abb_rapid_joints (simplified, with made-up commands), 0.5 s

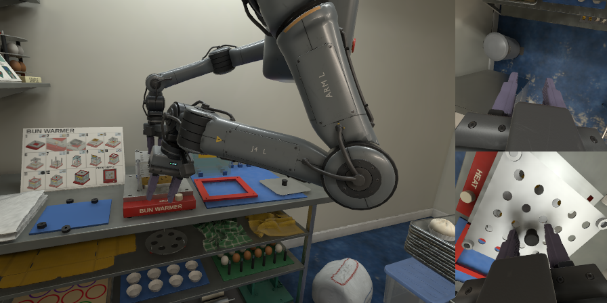R joints 79 9 -107 47 -68 6 41, 602 -131 207, 0 2 -100, 100 0 0, 42. L joints -33 5 2 137 -34 -82 -10, 296 224 217, 34 0 -94, -67 -70 -25, 42. Torso joints 674. Base. Camera -79 687 482, 38 -89 -25, -91 -40 5
T_ROB_R: MoveAbsJ [79.2,9.3,-107.5,47.4,-68.0,5.6,40.9], v10, fine, tool0;
T_ROB_R: g_MoveTo 41.7;
T_ROB_L: MoveAbsJ [-33.5,4.7,2.4,136.6,-34.1,-81.8,-9.8], v10, fine, tool0;
T_ROB_L: g_MoveTo 41.8;
Set_torso [673.9];
Set_base [0.0,0.0,0.0];

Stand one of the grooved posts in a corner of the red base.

T_ROB_R: MoveAbsJ [82.9,21.1,-105.3,57.6,-70.9,4.7,38.2], v200, fine, tool0;
T_ROB_R: g_MoveTo 37.7;
T_ROB_L: MoveAbsJ [-33.4,4.5,2.5,136.7,-34.1,-81.8,-10.0], v10, fine, tool0;
Set_base [0.1,0.1,0.0];
